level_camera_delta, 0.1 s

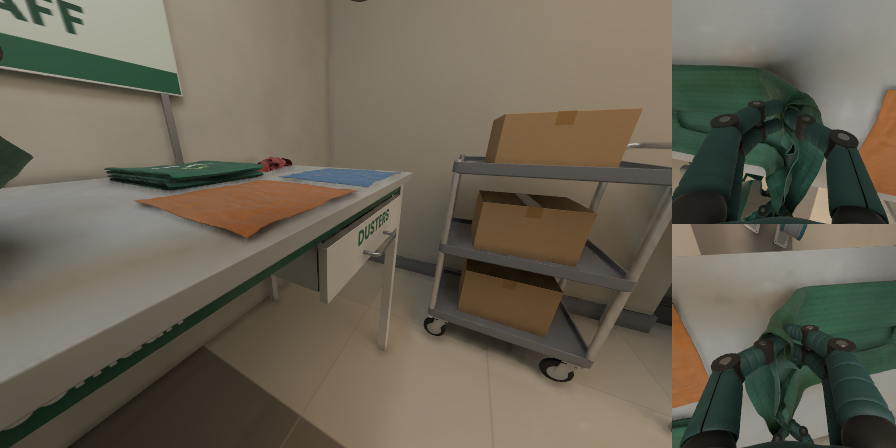R -235 -21 115, -11 98 -14, -50 -18 -85, 0, tips 0 -6 142, 12 7 145, -12 8 145. L -403 -23 216, -11 98 -14, 50 17 85, 0, tips 0 9 143, 12 -9 145, -12 -8 145. Base. Head -34 20. Camera 900, 0 34 94, 100 0 0

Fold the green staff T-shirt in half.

R490475482508501501500t500518490i500485493m500485493 L490475482508501500500t500481489i500516493m500516493 B500500500 E500500
